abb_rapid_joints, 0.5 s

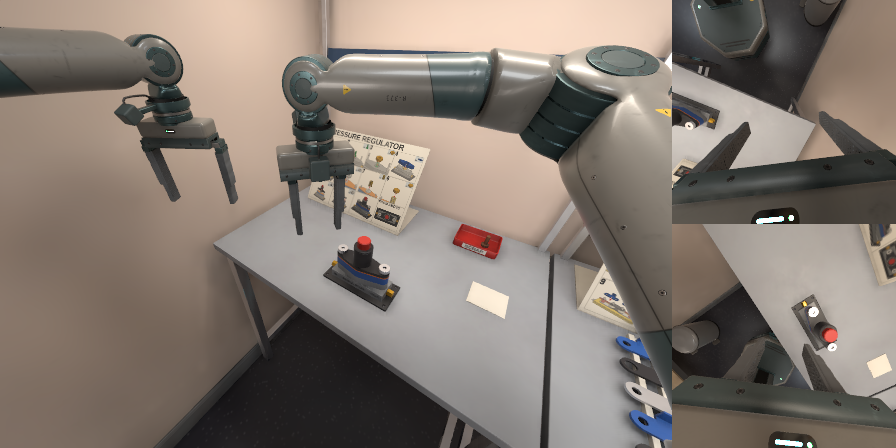R joints 112 7 -94 90 -68 89 64, 551 72 1089, 0 0 -100, 31 -95 0, 70. L joints 130 46 -122 93 117 -88 38, 611 344 1112, 0 0 -100, 0 100 0, 128. Torso joints 664. Base. Camera 143 8 1403, 80 5 -60, 7 -100 0
T_ROB_R: MoveAbsJ [112.4,7.0,-93.5,89.6,-67.9,89.2,63.9], vmax, fine, tool0;
T_ROB_R: g_MoveTo 69.7;
T_ROB_L: MoveAbsJ [130.4,46.0,-122.4,92.7,116.6,-87.8,38.4], vmax, fine, tool0;
T_ROB_L: g_MoveTo 128.0;
Set_torso [663.7];
Set_base [0.0,0.0,0.0];

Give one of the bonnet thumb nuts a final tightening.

Stop;
